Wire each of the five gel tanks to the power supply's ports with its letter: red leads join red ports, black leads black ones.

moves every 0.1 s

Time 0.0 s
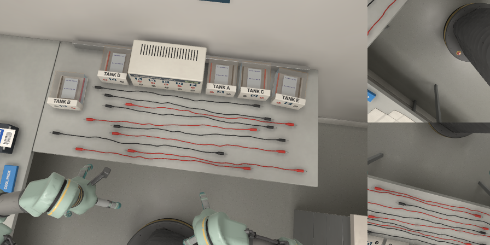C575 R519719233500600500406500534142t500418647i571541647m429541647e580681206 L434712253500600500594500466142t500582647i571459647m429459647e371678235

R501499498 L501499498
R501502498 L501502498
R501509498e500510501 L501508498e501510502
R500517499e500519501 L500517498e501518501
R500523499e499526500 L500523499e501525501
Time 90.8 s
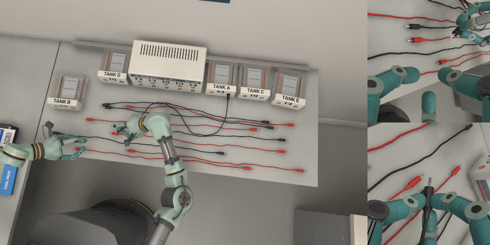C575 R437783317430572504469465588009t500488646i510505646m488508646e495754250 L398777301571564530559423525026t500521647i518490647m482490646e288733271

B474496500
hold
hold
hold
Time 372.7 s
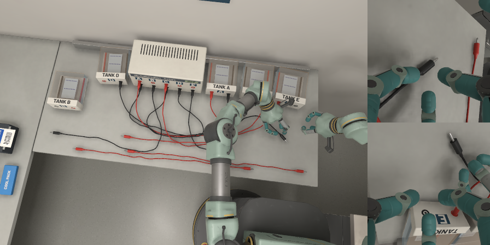C575 R627783323480595525413471541026t500479647i518511647m482511647e696742269 L605799323552569451550428452025t500520647i518490647m482489647e531731302

R465540453510494482500e481518511
R472541463509495485500 L499497499502499503500
R481532476506496489500 L499497499
R490520487504498494500
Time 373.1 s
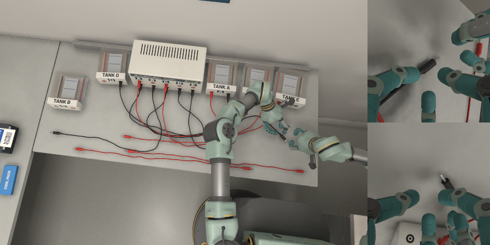C575 R620795312494594533408482534026t500479647i518511647m482511647e690747272 L604798324551572453553430452025t500520647i518490647m482489647e530729302

hold
hold
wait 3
R499498499
R499502501 L501501497
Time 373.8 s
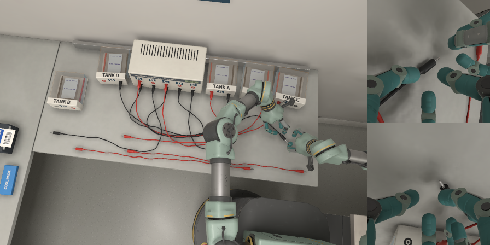C575 R619796311495594534407483533026t500479647i518511647m482511647e689749272 L604798324551572453553431451025t500520647i518490647m482489647e530729302

R499509504500501500500 L505507493501499500500
R499515506 L508512490
R499518507499502500500 L509514489500499499500
R500516506 L508512490500499499500
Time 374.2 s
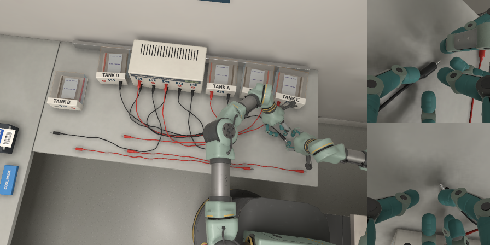C575 R619799313495594534408483534026t500479647i518511647m482511647e688751272 L606801322551572453554431451025t500520647i518490647m482489647e531730302

R500513503 L507510492
R499510501 L506508492
R499508500 L505506493
R499506499 L503505494t500495500i495502500m505503500
